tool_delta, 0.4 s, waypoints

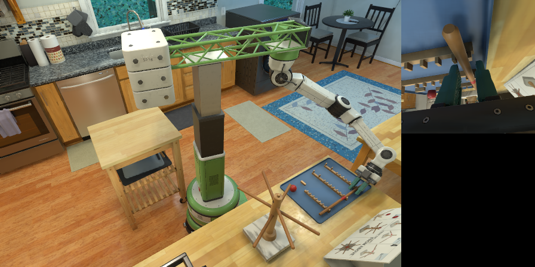R 727 1022 761, -58 74 -34, 51 0 -86, 26. Base. Camera 1053, -3 63 78, 100 5 0

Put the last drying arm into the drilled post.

R503499503500500500474
